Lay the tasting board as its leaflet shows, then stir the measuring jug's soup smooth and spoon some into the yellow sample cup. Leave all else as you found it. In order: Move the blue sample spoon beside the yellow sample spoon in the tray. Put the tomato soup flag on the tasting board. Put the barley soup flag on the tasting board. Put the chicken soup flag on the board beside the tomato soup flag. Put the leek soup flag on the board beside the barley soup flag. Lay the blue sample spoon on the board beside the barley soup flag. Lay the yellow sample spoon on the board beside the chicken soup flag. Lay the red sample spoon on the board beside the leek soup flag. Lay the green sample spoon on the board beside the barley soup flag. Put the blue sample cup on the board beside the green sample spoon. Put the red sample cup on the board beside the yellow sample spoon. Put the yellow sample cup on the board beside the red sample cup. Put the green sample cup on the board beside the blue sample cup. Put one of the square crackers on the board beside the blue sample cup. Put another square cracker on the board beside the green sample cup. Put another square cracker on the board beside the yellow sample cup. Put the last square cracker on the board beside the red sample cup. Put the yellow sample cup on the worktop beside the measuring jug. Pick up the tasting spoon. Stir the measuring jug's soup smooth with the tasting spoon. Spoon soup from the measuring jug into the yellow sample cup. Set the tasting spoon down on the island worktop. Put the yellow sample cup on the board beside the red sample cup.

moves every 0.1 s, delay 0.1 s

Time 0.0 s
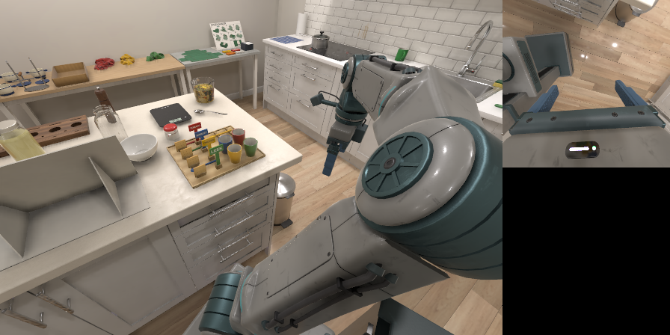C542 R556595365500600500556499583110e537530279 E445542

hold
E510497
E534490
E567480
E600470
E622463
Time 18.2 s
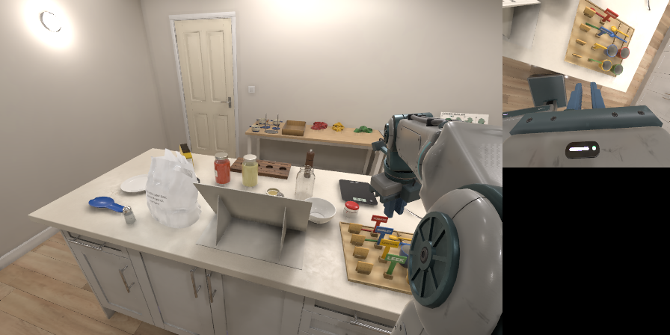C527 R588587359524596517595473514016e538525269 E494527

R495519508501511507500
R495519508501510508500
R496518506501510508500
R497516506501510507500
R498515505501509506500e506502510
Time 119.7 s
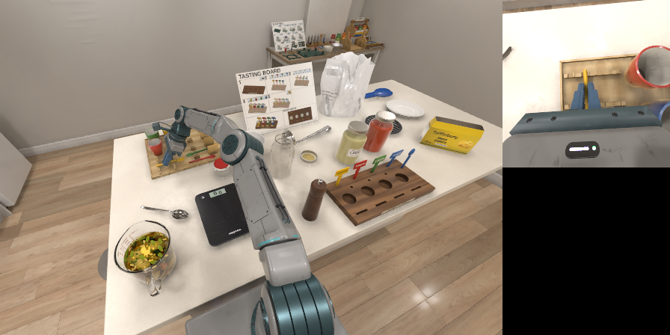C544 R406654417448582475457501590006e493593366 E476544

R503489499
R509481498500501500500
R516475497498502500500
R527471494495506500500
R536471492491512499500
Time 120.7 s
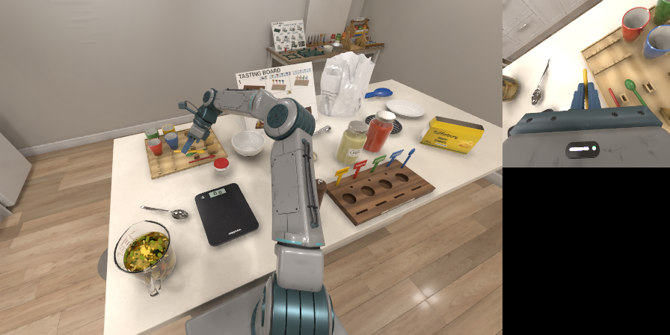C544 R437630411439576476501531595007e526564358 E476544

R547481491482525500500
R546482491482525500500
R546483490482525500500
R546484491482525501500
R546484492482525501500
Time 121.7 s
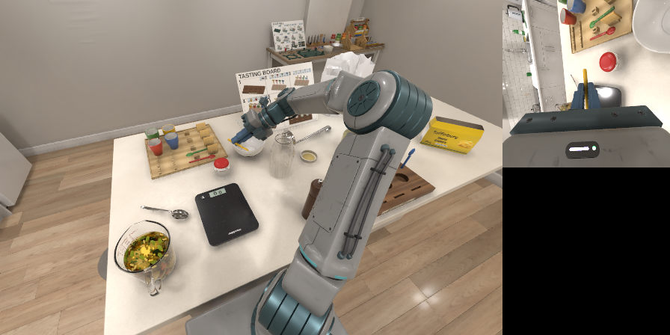C544 R485614402422563496560576525007e552541329 E476544

R545489493483525504500
R546490493483525505500
R546490493483525505500e505490474
R546491493483525506500
R546493493484525506500
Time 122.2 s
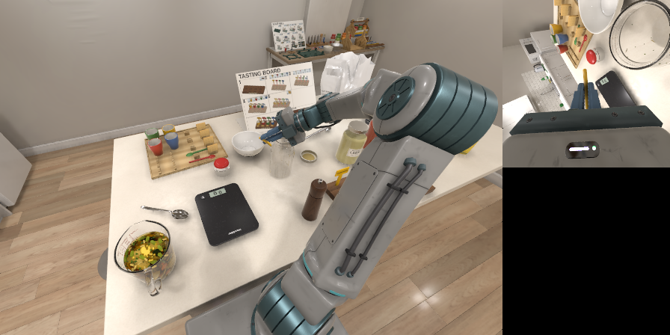C544 R510608399420558515553580471007e556534313 E476544

R546494493484525507500
R546494493484525507500
R546495493484525508500
R546497493485525509500
R547500493485525509500
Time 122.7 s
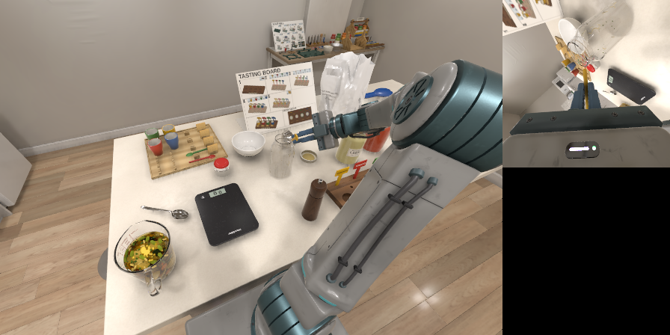C544 R536605395425555536517569430007e555529302 E476544

R547501493485525509500
R546503493486526510500
R546505493487526510500
R546509493487526511500
R545513493488526511500
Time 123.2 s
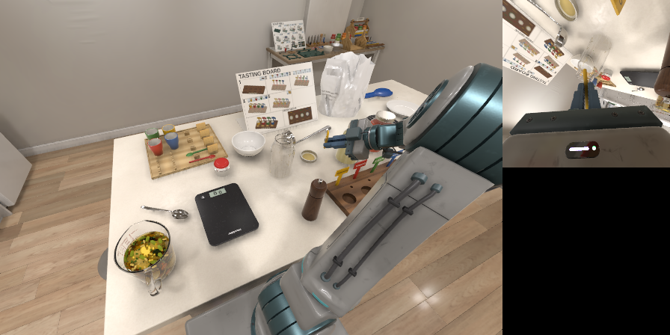C544 R564607391438554557463543418007e557529297 E476544

R543517493488526512500e512504495
R541521494488526512500e514505496
R538526495489526512500
R534531495490526512500
R528536496492523511500
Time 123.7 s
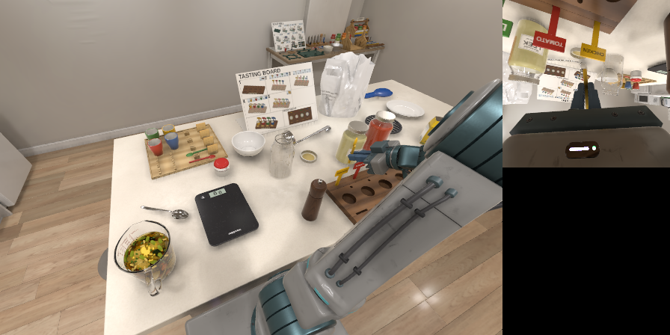C544 R584618388455556570424516438007e563531296 E476544

R522540496493519510500
R516540498495514507500
R510537499497508503500
R505529499499504501500
R502520499
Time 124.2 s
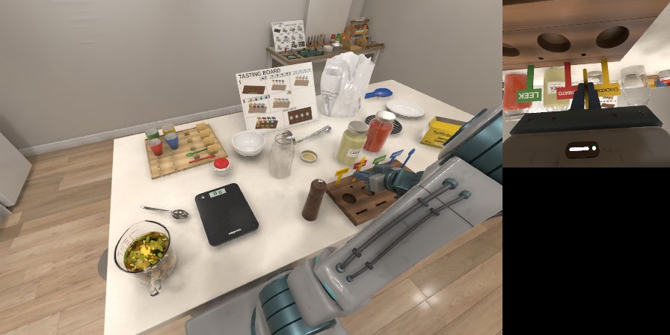C544 R593640387467557575408500460007e575540299 E476544

R501509499
hold
R500500500
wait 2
R499501499
R499502498
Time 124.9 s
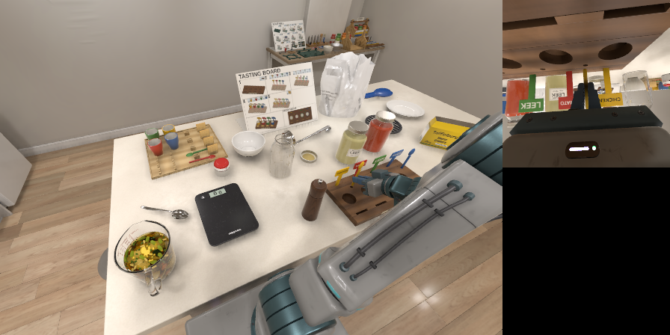C544 R594642387467557575408500460007e576541300 E476544

R499504499
R500505500
R500505500
R500505500
R500505500
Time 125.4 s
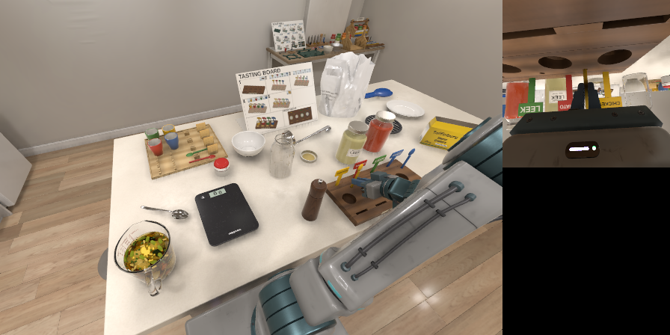C544 R593645386467557575408500460007e578542300 E476544

R500505500
R500505500
R499505500e506505498
R499505500
R500505499
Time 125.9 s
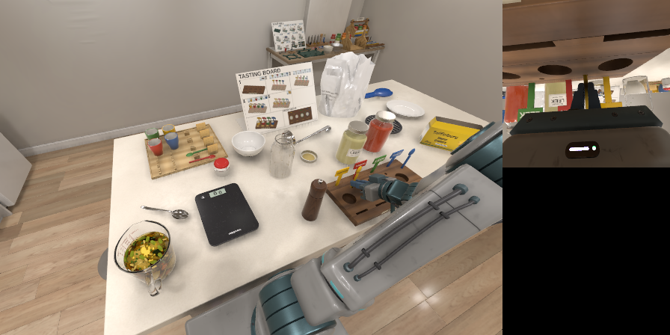C544 R593648386467557575408500460007e580544300 E476544

hold
hold
hold
R500500500500500500512
hold
hold
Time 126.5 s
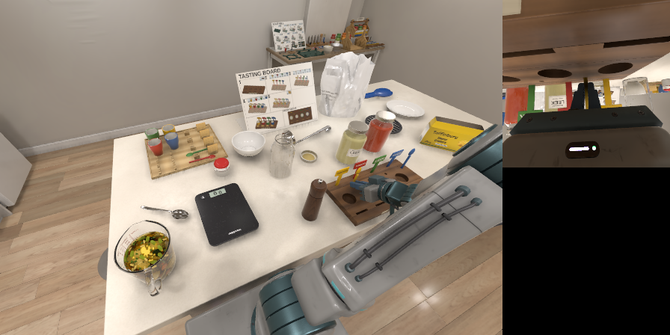C544 R593649386467557575408500460015e581544300 E476544

hold
R501498498
R503495494
R504490488
R505484482
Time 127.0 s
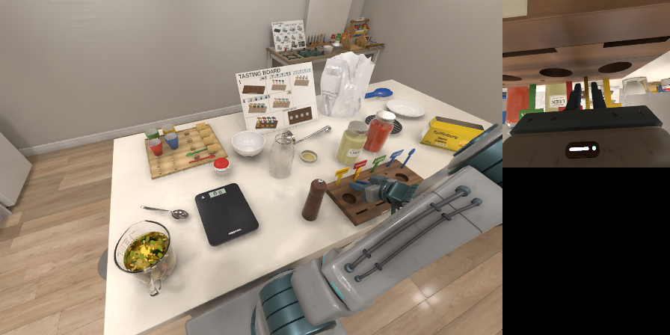C544 R594648385467557575408500460019e580544299 E476544

R501477481501497499500
R495472483502493497500
R487470488503488494497
R478470495505482490500
R471472502506478488500
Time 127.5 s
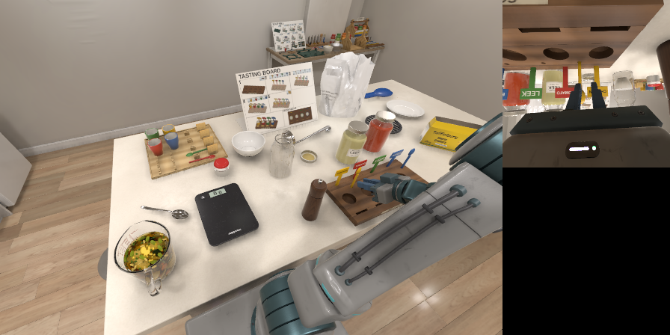C544 R593635376463557574413506452016e571536294 E476544

R468476508507475487500
R466479511508474486500
R465482512509474487500
R463483513510474487500
R464485514510474488500
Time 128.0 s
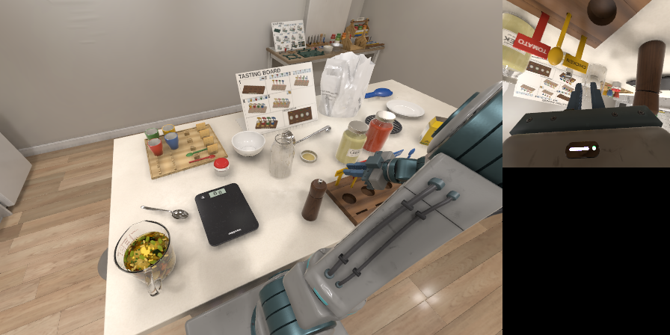C544 R575622380446559561447533422016e562531295 E476544

R463486514510474488500e494499505
R464487514510474488500
R464488513511474489500
R463489514511474490500
R463490514511474490500
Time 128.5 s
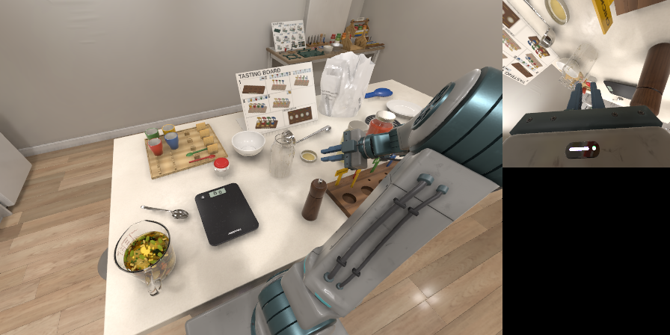C544 R555615387434562543499556417016e558529298 E476544

R463490514512474490500
R463491514512474491500
R463493514512474491500
R463494514512474492500
R463494514512474492500
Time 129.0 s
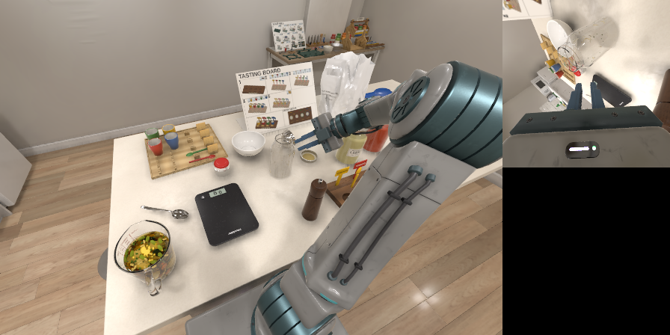C544 R535610394430567523546568443016e555531305 E476544

R463494514512473492500
R463495514513473493500e500508521
R462496515513474494500e500510522
R463497515512474494500
R462499515512473494500
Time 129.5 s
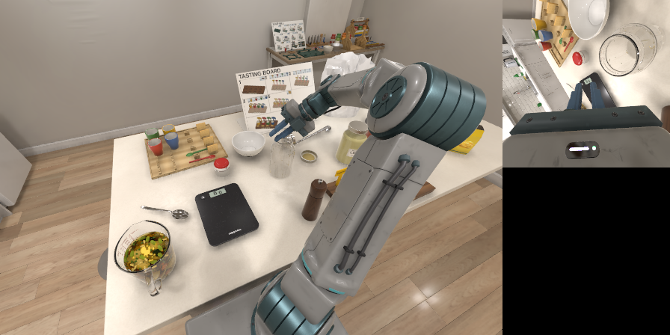C544 R515607402433574504573567491016e554535316 E476544

R462500515513473494500
R463500514513473495500
R463501515513473495500
R462504515512473495500
R462505515512473495500
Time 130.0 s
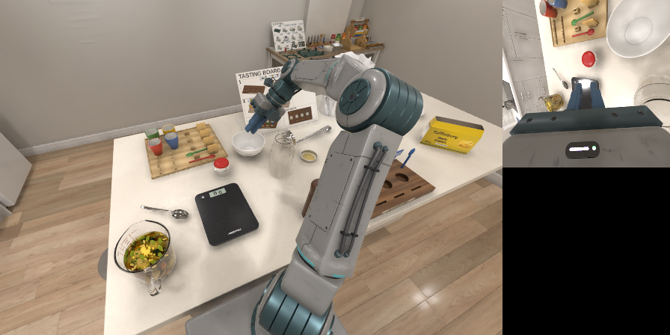C544 R494607410442581490570555544016e548542332 E476544

R462506515512473495500
R462508515512473496500
R462511515512473496500
R463514515512473496500
R464517514512472496500
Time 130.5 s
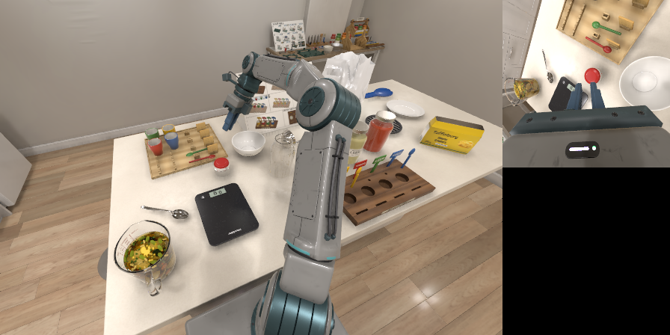C544 R473611418457589483540536585016e535552348 E476544

R465520514512472496500
R467524513512473497500
R470529512512473497500
R474534511512473496500
R477539509511475496500
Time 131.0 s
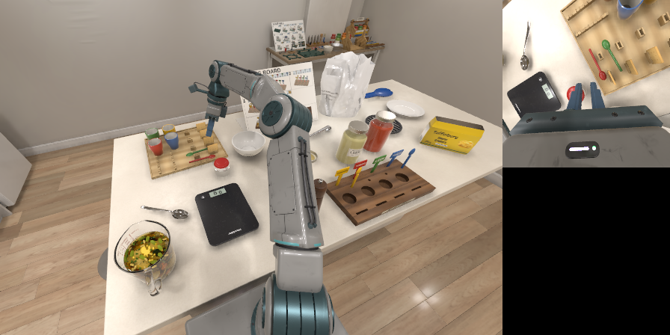C544 R453625426473595485486511598016e514568360 E476544

R482542507509480497500
R488542505507485498500
R493537504505491499500e498515507
R496528502
R499517501
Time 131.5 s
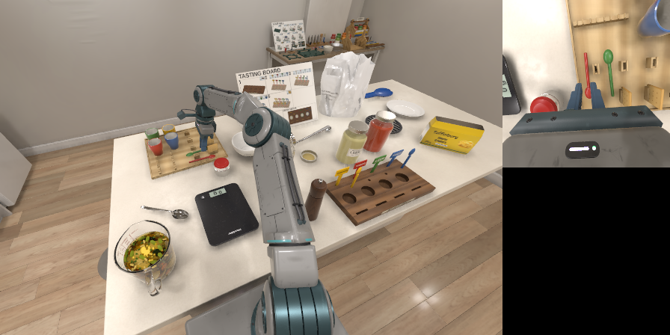C544 R446645429481598491459500591016e509576364 E476544

R499507500500500500500
hold
hold
hold
R500503499
R500508499
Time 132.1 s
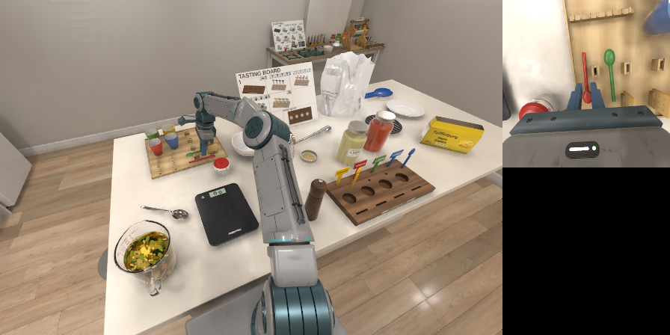C544 R446649429481598491458500591016e509578365 E476544

R500512500
R500514501
R500513500
R500510500
hold
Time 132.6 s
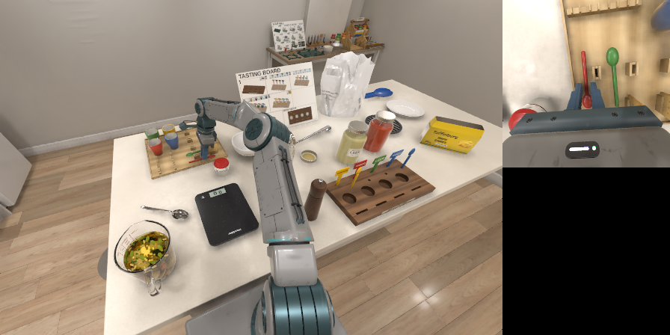C544 R445655429481598491458500591016e509580365 E476544

R500501500500500500484
hold
hold
hold
R500499500
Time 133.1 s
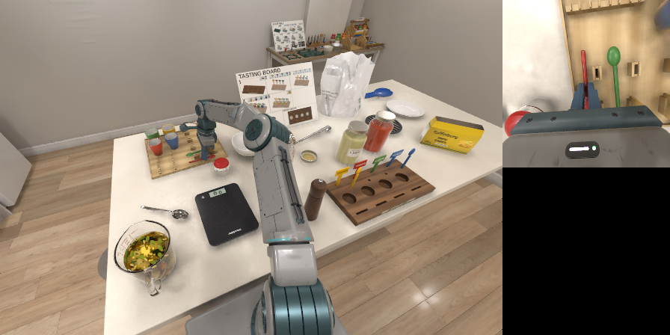C544 R446656429481598491458500591006e509581366 E476544

R500495500
R500490500
R500483499
R502479498
R508475496500501500500
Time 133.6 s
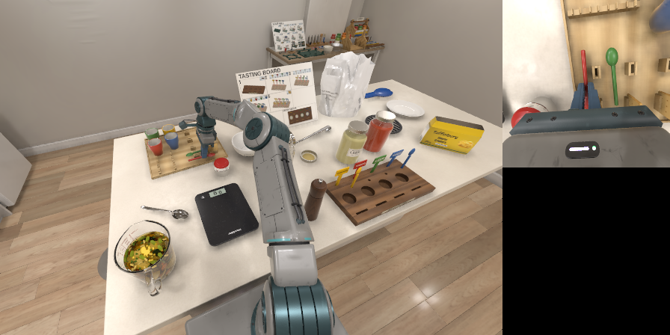C544 R445652429481598491458500591006e509579365 E476544

R514473494499503501500
R523471489496508502500
R530472486493513503500
R535473483490519505500
R537475482488524506500e541479485
